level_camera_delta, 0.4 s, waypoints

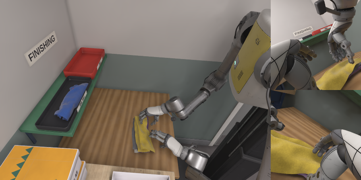R 109 821 607, -24 97 -5, -97 -24 11, 53, tips 13 16 134, 25 85 135, 7 85 135, -11 86 131. L 162 805 481, -66 59 46, 55 80 -25, 99, tips 9 7 134, 25 -109 135, 7 -109 135, -12 -109 131. Base. Camera 885, 3 66 75, 100 -4 0

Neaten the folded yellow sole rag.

R498532501500500497499t500499500i499500500m500499500r500500500 L500500500500500500499t500499500i500501500m500500500r500500500 B500500500
